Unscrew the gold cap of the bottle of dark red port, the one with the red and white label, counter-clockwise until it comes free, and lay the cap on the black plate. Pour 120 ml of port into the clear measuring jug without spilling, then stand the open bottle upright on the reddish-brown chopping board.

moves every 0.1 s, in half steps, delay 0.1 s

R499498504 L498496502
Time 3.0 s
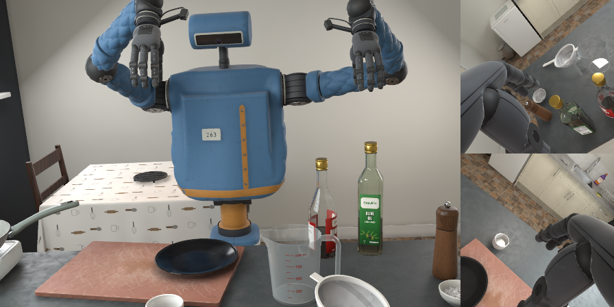C513 R451521567500600500495500400096t517487622i529606624m506607625r482607621e402515635 L583533589500600500505500600096t517513622i529394623m506393625r482393621e624532661

R498504502 L498502502e497512490
R498516502e498512500 L496516502e494534481
R498534500e496524500 L496532500e493556475
R496544500e494538497 L498544500e493568473
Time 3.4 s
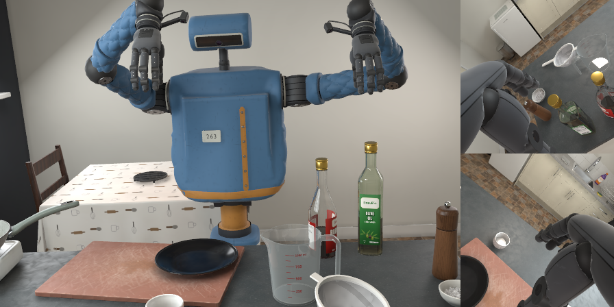C513 R451524567500600500495500400096t517487622i529606624m506607625r482607621e402516635 L583536589500600500505500600096t517513622i529394623m506393625r482393621e623535659

R496552500e491546495 L498552500e495572474
R496550502e491544493 L498550502e495568478
R499542504e495540493 L499540504e495558478
R499534504e497536494 L497534504e493552479
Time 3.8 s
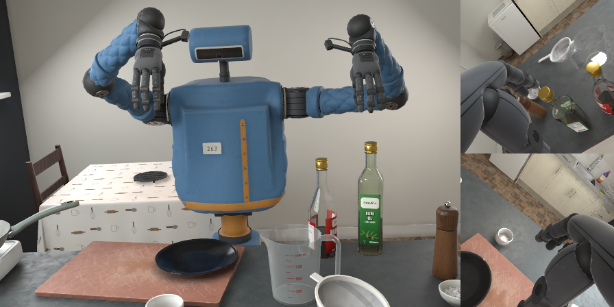C513 R451536567500600500495500400096t517487622i529606624m506607625r482607621e399525635 L583548588500600500504500600096t517513622i529394623m506393625r482393621e623551654

R499536504e497538492 L497538504e493554479
R497534504e497536492 L498534502e493552479
R497526504e499532494 L499526504e491548475
R499512506e503522496 L499512506e486538471
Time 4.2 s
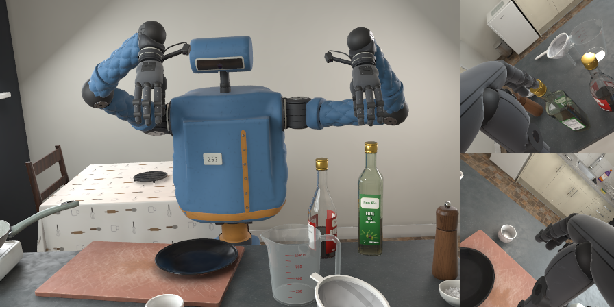C513 R451544567500600500495500400096t517487622i529606624m506607625r482607621e398533634 L583556588500600500504500600096t517513622i529394623m506393625r482393621e622562651

R499500506 Le489522479
hold
hold
hold
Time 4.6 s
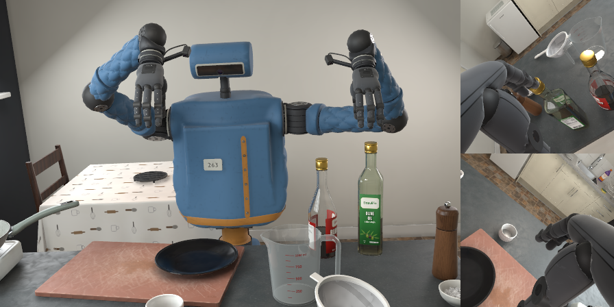C513 R451544568500600500495500400096t517487622i529606624m506607625r482607621e398536633 L583557589500600500505500600096t517513622i529394623m506393625r482393621e620567647

hold
hold
Lr501508501
Lr503537497
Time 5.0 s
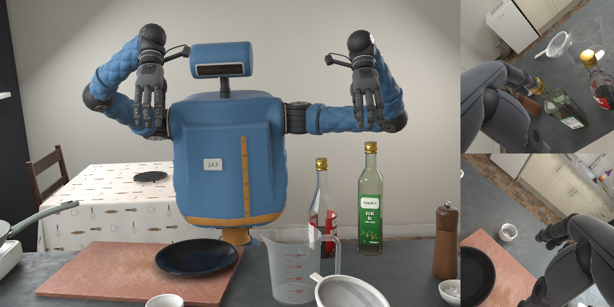C513 R451545567500600500495500400096t517487622i529606623m506607625r482607621e398536633 L583557589500600500505500600096t517513622i529394623m506393625r482393621e620567647

Lr505563472
Lr504557453
Lr502530450
Lr500507470
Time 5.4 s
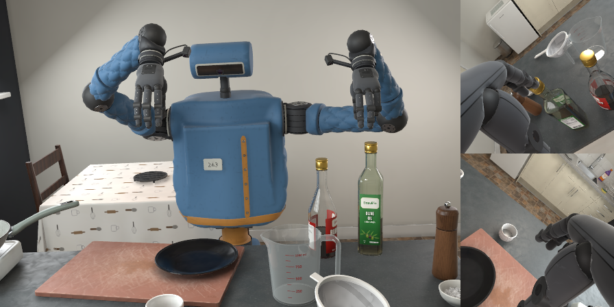C513 R451545567500600500495500400096t517487622i529606624m506607625r482607621e398536633 L583557589500600500505500600096t517513622i529394623m506393625r487453598e620567647

Lr500499489
Lr500500496
hold
R500500502500500498500 Lr500500499
R504502501500502496500
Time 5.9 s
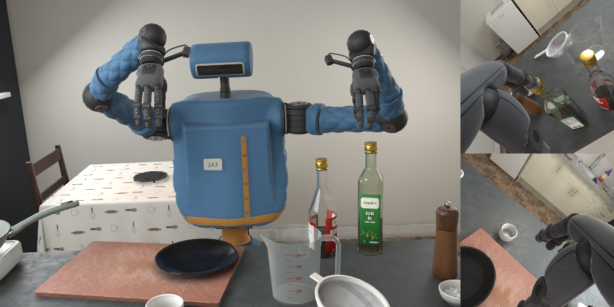C513 R451545567500600500495500400096t517487622i529606624m506607625r482607621e398536633 L583557589500600500505500600096t517513622i529394623m506393625r487460567e620567647

R508504501501504494500
R512504501501504490500
R516506500500506486500e501504496
R518510498502508484500e501506496
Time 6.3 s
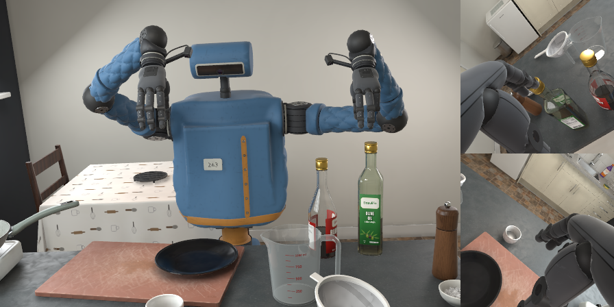C513 R454546567506600501493501400096t517487622i529606623m506607625r482607621e398537632 L583557589500600500505500600096t517513622i529394623m506393625r487460567e620567647

R522512497504508481500e505508493
R528514497505510479500e507514491
R532514496505512477500e507514491
R534516498507512473500e505514491
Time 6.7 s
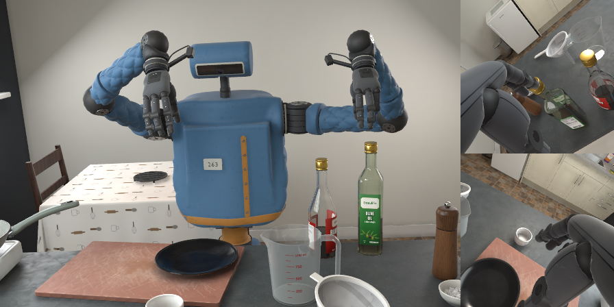C513 R459549566519598502487505401096t517487622i529606623m506607625r482607621e399538632 L583557589500600500505500600096t517513622i529394623m506393625r487460567e620567647

R538518499508514471500e505516491
R540518497510516469500e505516491 L497496504
R542518499512518466500e507518489
R544518501514520464500e505522489
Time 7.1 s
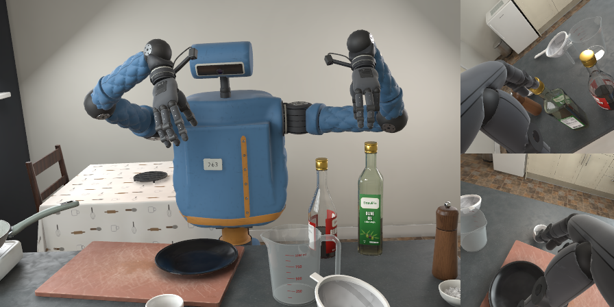C513 R469553565540592505478515404096t517487622i529606624m506607625r482607621e400541630 L583557589500600500505500600096t517513622i529394623m506393625r487460567e620567647

R548518498517522462500e509520489
R548516498519524459500
R548518500523526459500 L498498502
R549516502527526456500e507526489
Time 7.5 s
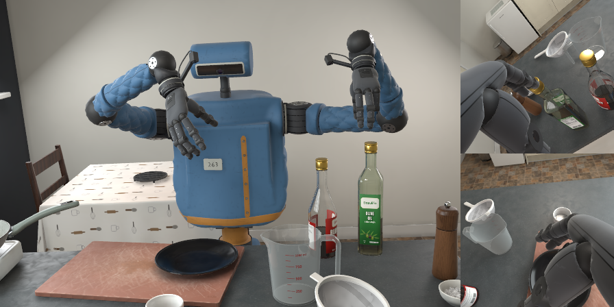C513 R481557564565576507470535411096t517487622i529606623m506607625r482607621e401546628 L583557589500600500505500600096t517513622i529394623m506393625r487460567e620567647

R549516502531528456500e507524491
R547516502535530455500e509524489
R547518502539530455500e509532489
R545514503541532455500e511530489
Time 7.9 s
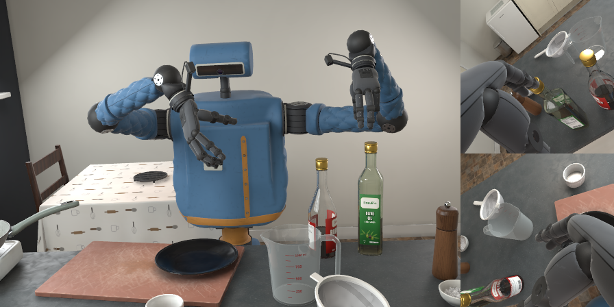C513 R494560563590544504470568433096t517487622i529606623m506607625r482607621e402551625 L583557589500600500505500600096t517513622i529394623m506393625r487460567e620567647

R543516503547532454500e511534489
R541516505551534453500e509530491
R538522501555534455500
R536514502559534456500
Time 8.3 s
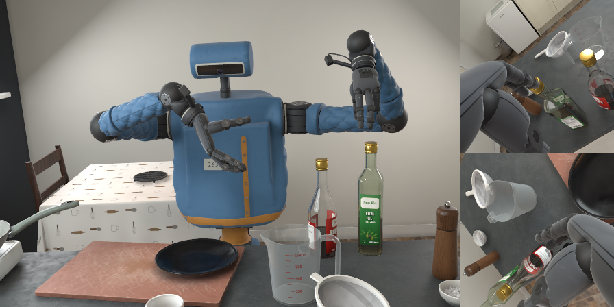C513 R505563563599511490486594469096t517487622i529606623m506607625r482607621e404558623 L583557589500600500505500600096t517513622i529394623m506393625r487460567e620567647

R533520504563534458500
R531520504565532458500e511534493
R529524504569532457500e507530495
R527524505573532459500e511534495
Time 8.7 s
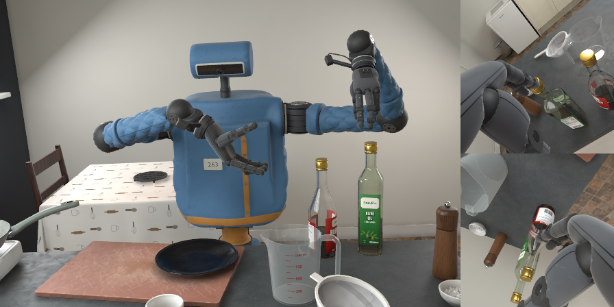C513 R512567562593490465517597517096t517487622i529606623m506607625r482607621e406565622 L583557589500600500505500600096t517513622i529394623m506393625r487460567e620567647

R525526505576530460500
R525528507578528460500
R523528509580526462500
R521528509582524464500
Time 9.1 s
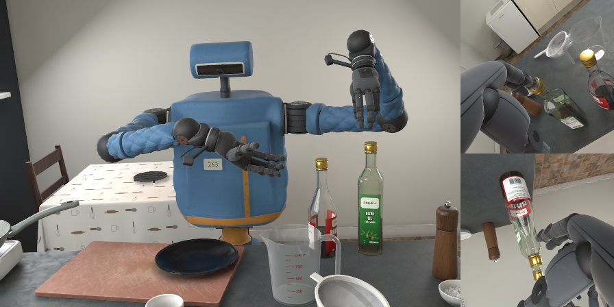C513 R518574561578492439552563558096t517487622i529606623m506607625r482607621e408573621 L583557589500600500505500600096t517513622i529394623m506393625r487460567e620567647

R519528510582522464500
R520528512584522463500
R520528514584520463500e512542502
R520526514584518463500e514546502
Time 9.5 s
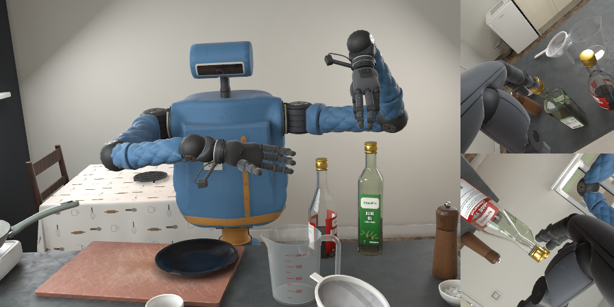C513 R522581562567515428573502568096t517487622i529606623m506607625r482607621e409579621 L583557589500600500505500600096t517513622i529394623m506393625r487460567e620567647

R518524514584516463500e516542502
R516524512582514466500e513538504
R514522512580512464500e513538506
R514520512580512464500e513538506
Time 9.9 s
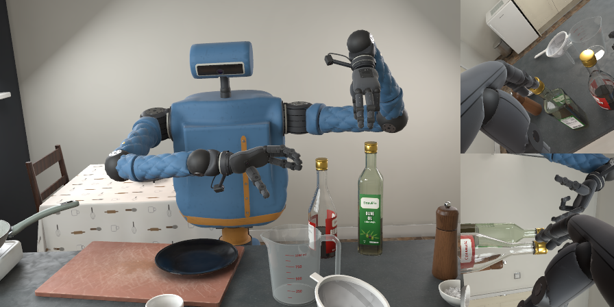C513 R527588565567541438572445542096t517487622i529606623m506607625r482607621e412587622 L583557589500600500505500600096t517513622i529394623m506393625r487460567e620567647

R513518510578512466500e513536506
R511518509576510464500
R509516507574510465500
R507516505570510465500
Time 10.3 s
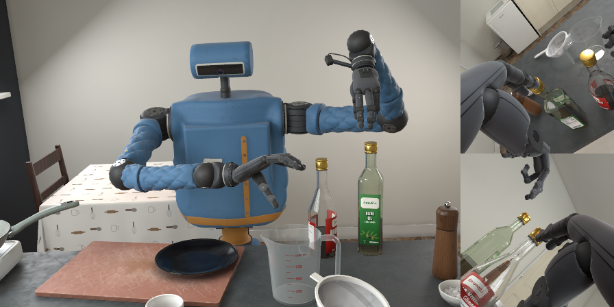C513 R530593567574552458557418499096t517487622i529606623m506607625r482607621e414595623 L583557589500600500505500600096t517513622i529394623m506393625r487460567e620567647

R504516503568510467500
R504516501565508468500
R502516500561508468500e511530511
R500516500559510469500e509524509
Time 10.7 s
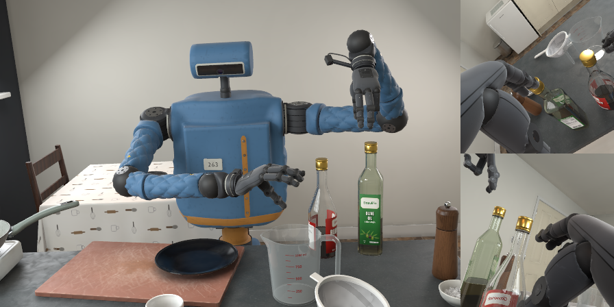C513 R532598568587546481530421446096t517487622i529606623m506607625r482607621e415601625 L583557589500600500505500600096t517513622i529394623m506393625r487460567e620567647

R500514498555510469500e509522509
R500516498553508471500e511524509
R498516496549508472500e509522509
R496516497545508474500e507518507
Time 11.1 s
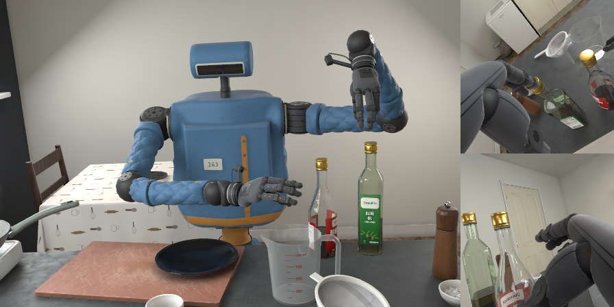C513 R533601567595531491510446416096t517487622i529606623m506607625r482607621e417606627 L583557589500600500505500600096t517513622i529394623m506393625r487460567e620567647

R496516499539508477500e507516507
R496516499535508477500e507516507
R496514499534508480500
R494514497530506482500
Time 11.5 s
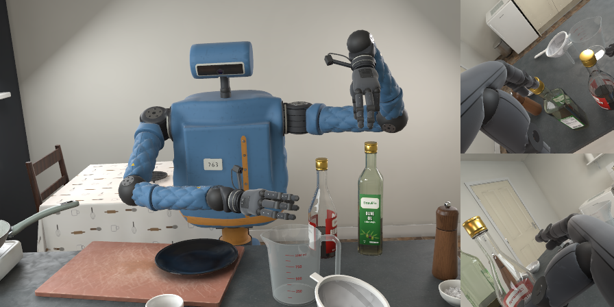C513 R532605566599515492497473404096t517487622i529606623m506607625r482607621e418609628 L583557589500600500505500600096t517513622i529394623m506393625r487460567e620567647

R494512497526506485500e507510505
R494510499523506487500e504504501
R496508500517504490500e504504501
R496508500513504492500e504506503
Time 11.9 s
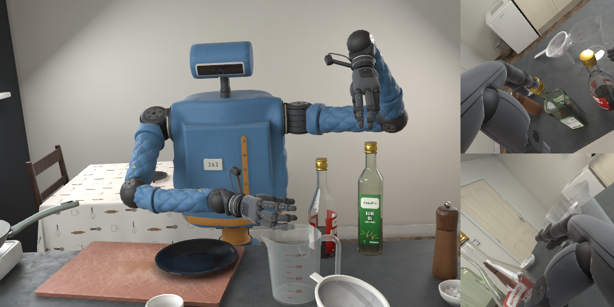C513 R532608565599506490491493401096t517487622i529606623m506607625r482607621e419612630 L583557589500600500505500600096t517513622i529394623m506393625r487460567e620567647

R496504500511504493500e504504503
hold
R498498502502500498500
hold
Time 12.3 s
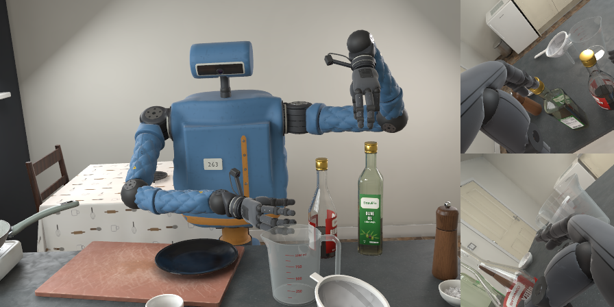C513 R531609565599502489489500401096t517487622i529606623m506607625r482607621e419613630 L583557589500600500505500600096t517513622i529394623m506393625r487460567e620567647

hold
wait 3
R497494504
R495494505
hold
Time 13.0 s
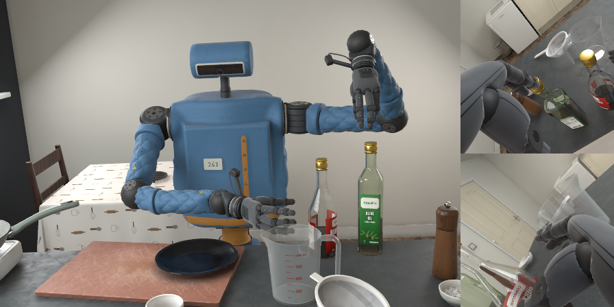C513 R531609565599502489489500401096t517487622i529606623m506607625r482607621e419613630 L583557589500600500505500600096t517513622i529394623m506393625r487460567e620567647

hold
R528510499t500501500i500499500m500499500r500499500 L468496518500506500500t500499500i500501500m500501500e502492504
R558524495t500504501i500496501m500495500r500495500 L437496532500514500500t500494502i499506501m500507500e503482506
R574524495 L428496537500532500500t500488502i499511501m500512500e503476508
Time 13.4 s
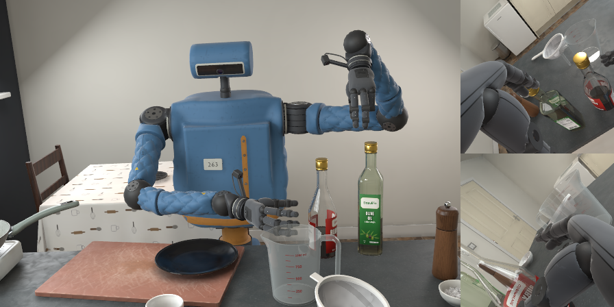C513 R535611564599502489489500401096t517488622i529605624m506607625r482606621e421614631 L578557591500600500508500600096t517513622i529395624m506394625r487460567e620566648

R572516495t500507501i499492501m500495500r500495500 L426498537500550500500t500486502i499514501m500512500e503484508
R568510496t500509501m500495500r500495500 L430498535500556500500t500489500i499513500m500512500e498498496
R560504497i499495500m500495500r500495500 L434496532500558502500t500491499i499511500m500512500e490504485
R550502496t500506500i500496500m500495500r500495500 L435498530500558502500t500492499i500504500m500505500
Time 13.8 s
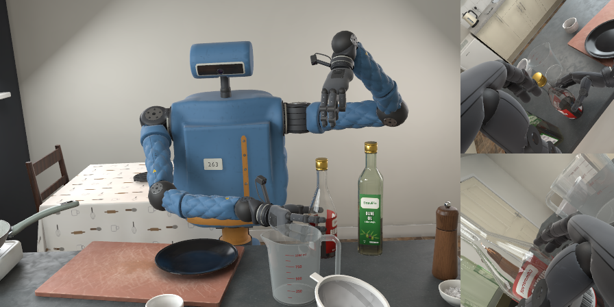C513 R549614563599502489489500401088t517495623i528597625m506601625r483600621e439616633 L565557597501600500538500593074t517499624i528409625m506407625r487460567e621563648

R540500497t500505500i500496500m500495500r500495500 L437498526500558500500t500495500i500503500m500505500
R522500501t500505500i500495500m500495500r500495500 L438502524500558500500t500496500i500502500m500501500
Rt499500500i500496500m500495500r500495500 L440502520500558502500t500492500i500505500m500505500r500500498
Ri500496500m500495500r500495500 L440502518500556502500t500499500i500501500m500501500r500500499
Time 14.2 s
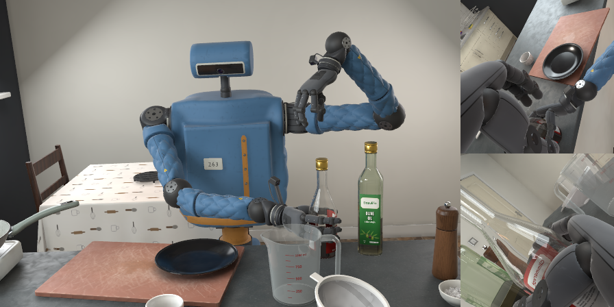C513 R559615562599502489489500401074t517502623i528592625m506594625r483593621e451616635 L550558604501600500577500563060t517491624i527416625m506414625r487460567e616564643

Ri500495500m500495500r500495500 L441504515500556500500m500501500r500500501
Rt500499500m500495500r500495500 L443506513500558500500r500500501
Ri500495500m500495500r500495500 L443506511500558500500
Ri500495500m500495500r500495500 L443506509500556500500
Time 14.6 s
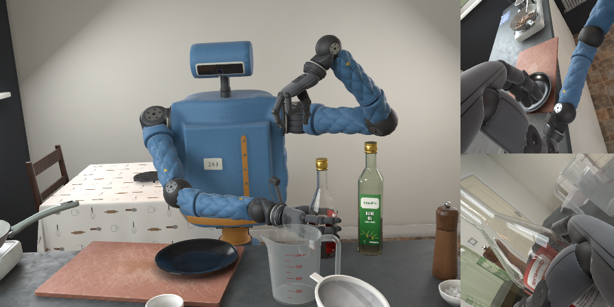C513 R558615562599502489489500401071t517500623i527587625m506589625r484588621e451616635 L539559606500600500596500530057t517490624i527416625m506416625r487460567e608566634

Ri500495500m500495500r500495500 L442508507500556500500e449504460
Ri500495500m500495500r500495500 L442510505500556500500e454492467
Ri500495500m500495500r500495500 L444510505500556500500e445490466
Ri500495500m500495500r500495500 L444508505500558500500e441490467
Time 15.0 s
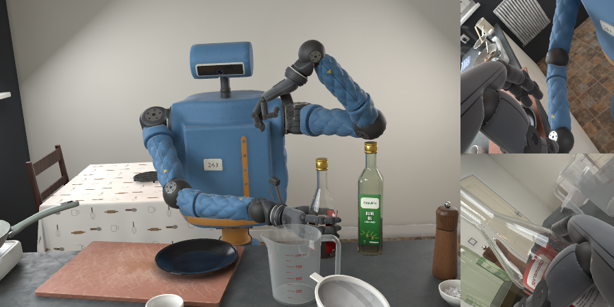C513 R558615562599502489489500401065t517499623i527581625m506582625r484581621e451616635 L526561607500600500598500481058t517490624i527416625m506416625r487460567e597567625

Ri500495500m500495500r500495500 L442510503500558500500e438484469
Ri500498500m500495500r500495500 L439512499500556500500e440476475
Ri500501500m500495500r500495500 L440512501500556500500e437478478
Rm500495500r500495500 L440512501500556500500e427478477
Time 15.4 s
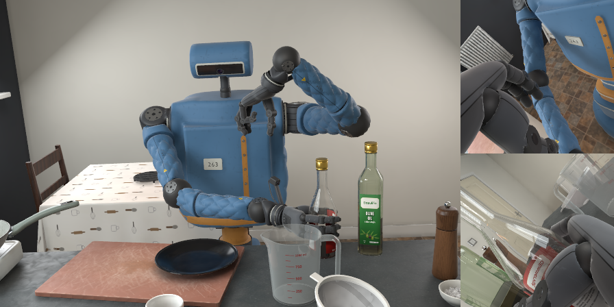C513 R558615562599502489489500401061t517499623i526577625m506576625r485575621e451616635 L513564607500600500581500441058t517490624i527416625m506416625r487460567e584563619

Rm500495500r500495500 L436512502498556500500e423472481
Rm500495500r500495500 L434514502498556500500e418468486
Rm500495500r500500499 L434512502500556500500e410466491
Rm500495500r500501500 L436512502500552500500e415462498
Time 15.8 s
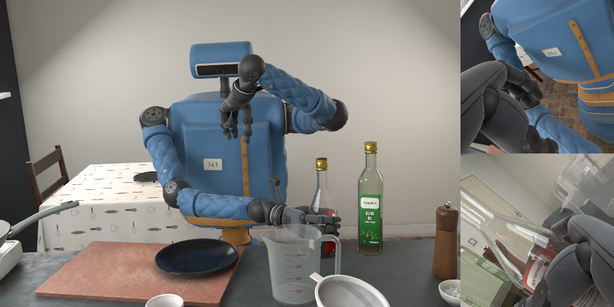C513 R558615561599502489489500401059t517499623i526578625m506571625r485572621e451616635 L501567607500600500553500415058t517490624i527416625m506416625r487460567e567557615

Rt500503501i500499500m500499500r500499500 L438514502498546500500e418466502
Rt500516501i499492499m500497499r500498500 L446510501498538500500e425470509
Rt501529499i499485497m500494497r500495499 L456506501498530500500e435476510
Rt502537496i499482496m500490496r501493498 L476504503498516500500e467486508
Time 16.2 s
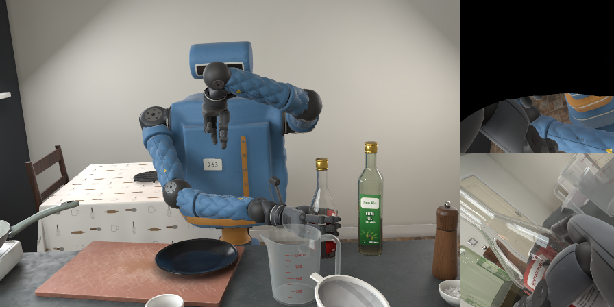C513 R558615562599502489489500401053t517503624i526576624m506569625r485573621e451616635 L487571607500600501517500401058t517490624i527416625m506416625r487460567e549549616

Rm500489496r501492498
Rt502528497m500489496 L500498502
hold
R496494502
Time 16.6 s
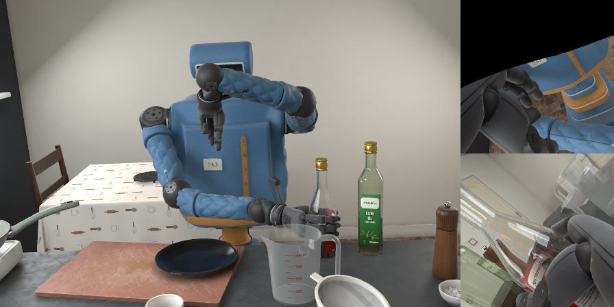C513 R558615562599502489489500401044t517510623i526574623m506568625r485572621e451616635 L485571607500600500513500401058t517490624i527416625m506416625r487460567e545547617

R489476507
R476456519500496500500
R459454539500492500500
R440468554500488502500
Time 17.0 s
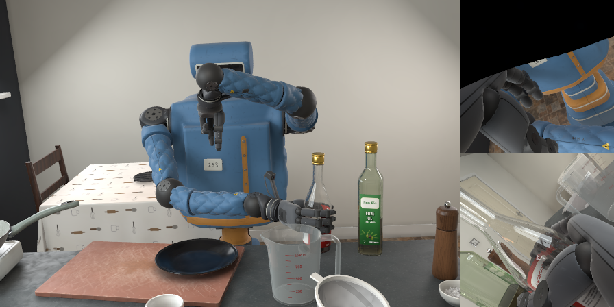C513 R555610564599501490490500400043t516510623i526573623m506566624r485571621e445614632 L485571607500600500513500401058t517490624i527416625m506416625r487460567e545547617

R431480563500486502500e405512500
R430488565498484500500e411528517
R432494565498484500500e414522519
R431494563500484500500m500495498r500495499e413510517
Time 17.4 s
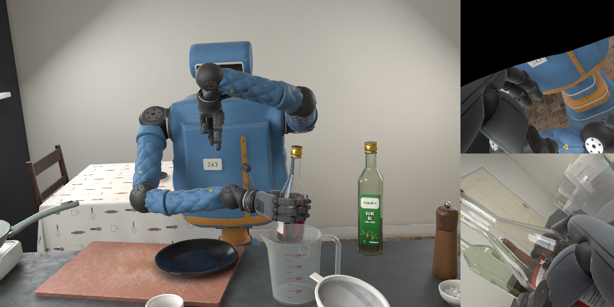C513 R540608578600502500500500400042t516510623i526573623m506564623r485569620e425617632 L485571607500600500513500401058t517490624i527416625m506416625r487460567e546547617

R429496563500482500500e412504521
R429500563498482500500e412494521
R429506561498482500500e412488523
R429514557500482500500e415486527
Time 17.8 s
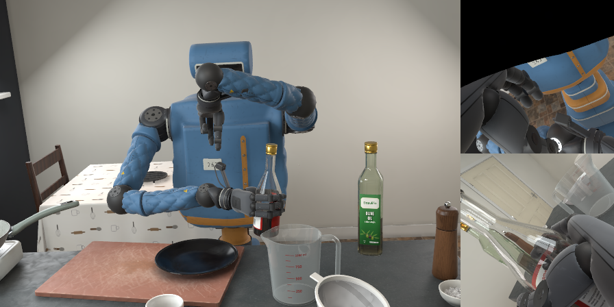C513 R525608591599502511511500401042t516510623i526573623m506564623r485569620e406619638 L485571607500600500513500401058t517490624i527416625m506416625r487460567e545547617

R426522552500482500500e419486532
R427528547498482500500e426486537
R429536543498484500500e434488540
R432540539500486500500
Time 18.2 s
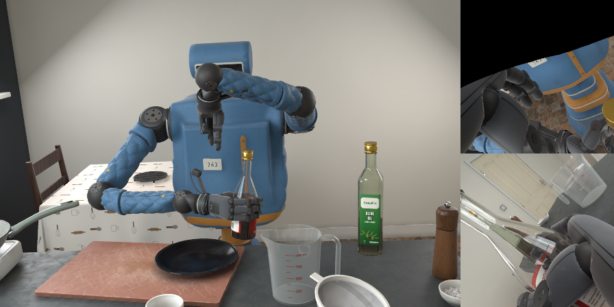C513 R508615603597502523523500403042t516510623i526573623m506564623r485569620e389617646 L485571607500600500513500401058t517490624i527416625m506416625r487460567e545547617

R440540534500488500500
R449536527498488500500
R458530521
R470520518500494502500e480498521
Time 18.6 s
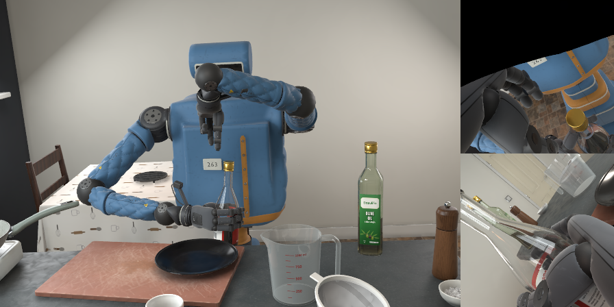C513 R496624609595501531531500405042t516510623i526573623m506564623r485569620e378616655 L485571607500600500513500401058t517490624i527416625m506416625r487460567e545547617

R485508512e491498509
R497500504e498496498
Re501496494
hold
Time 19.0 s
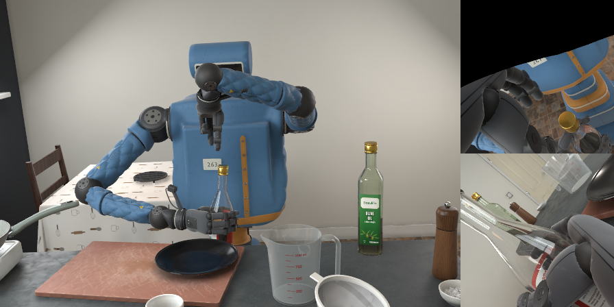C513 R492626611594501533533500406042t516510623i526573623m506564623r485569620e375616658 L485571607500600500513500401058t517490624i527416625m506416625r487460567e545547617

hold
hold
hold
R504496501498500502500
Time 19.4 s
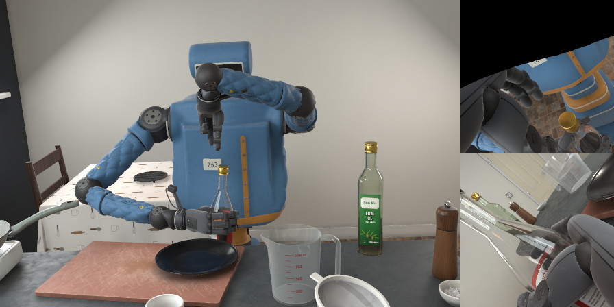C513 R492626611594501533533500406042t516510623i526573623m506564623r485569620e375616658 L485571607500600500513500401058t517490624i527416625m506416625r487460567e545547617

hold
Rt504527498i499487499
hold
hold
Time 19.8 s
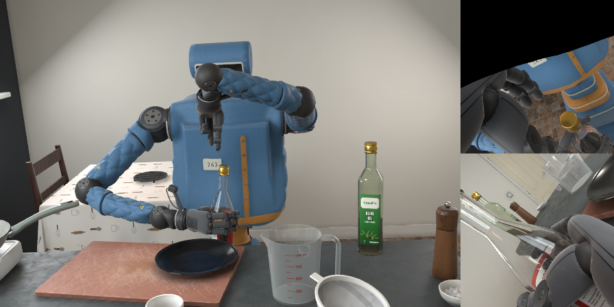C513 R493627611594502533533500406043t517510623i526574623m506564623r485569620e375616658 L485571607500600500513500401058t517490624i527416625m506416625r487460567e545547617

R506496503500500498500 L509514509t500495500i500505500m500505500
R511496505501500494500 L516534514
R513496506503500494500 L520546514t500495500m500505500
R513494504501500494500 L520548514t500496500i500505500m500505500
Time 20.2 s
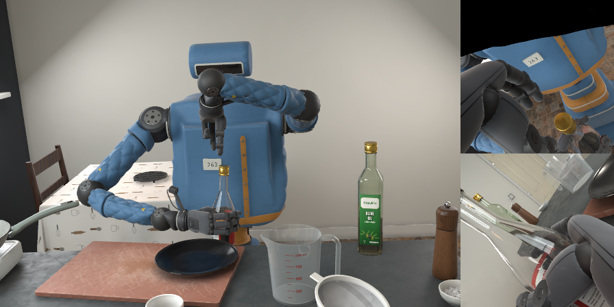C513 R494627611594498533533500406043t517510623i526574624m506564623r485568620e376618659 L487576608500600500513500401050t517487624i527420625m506420625r487460567e549549616

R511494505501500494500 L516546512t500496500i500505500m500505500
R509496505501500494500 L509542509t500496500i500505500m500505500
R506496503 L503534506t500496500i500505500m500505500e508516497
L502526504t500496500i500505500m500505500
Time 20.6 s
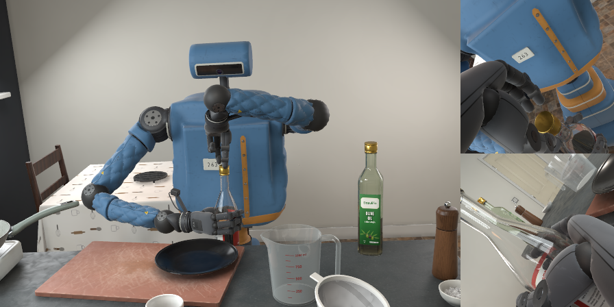C513 R496626612594493533533499406043t517510623i526574624m506564623r485568620e379622660 L489587610500600500513500401040t517482624i526425625m506426625r487460567e554556614

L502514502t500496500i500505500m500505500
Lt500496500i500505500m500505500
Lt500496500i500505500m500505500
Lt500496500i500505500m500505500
